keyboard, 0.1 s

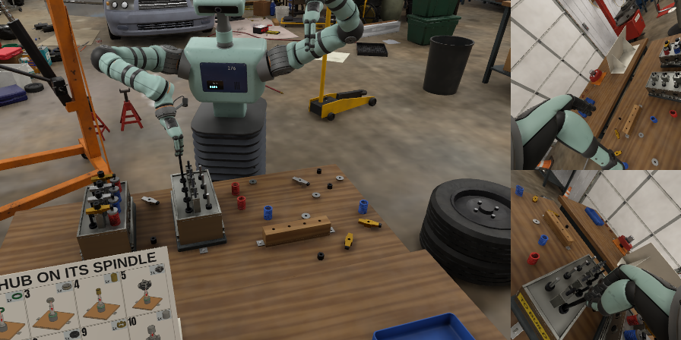R -249 616 1087, 0 100 0, 42 0 -91, 0, tips 12 36 104, 20 41 105, 5 42 105. L 154 298 1168, 0 100 0, 9 0 100, 81, tips 13 10 103, 18 -89 104, 3 -90 105. Base. Camera 834, 0 53 85, 100 1 0

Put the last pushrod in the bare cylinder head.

R> d1 f12 w1
